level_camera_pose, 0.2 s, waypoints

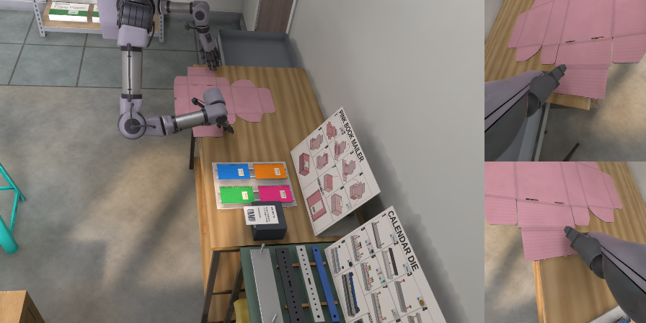R 32 1199 1218, -21 93 -31, 52 38 77, 27, tips 55 104 75, 30 140 101, 5 152 103, -20 145 97, -44 122 85. L -50 1198 1786, -29 93 24, -71 -38 60, 27, tips 56 -104 74, 30 -140 101, 5 -152 103, -20 -144 97, -44 -122 85. Base. Camera 2039, 10 73 67, 99 -14 0
R508800554479593469552538577027t500500500i500500500m500500500r500500500l500500500 L487800696471593524429462560027t500500500i500500500m500500500r500500500l500500500 B500500500

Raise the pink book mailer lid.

R509796555478593471552536577028t500501500i500502496m500501500l500500501 L486797694472593524429463560026i500497496m500499499l500500501
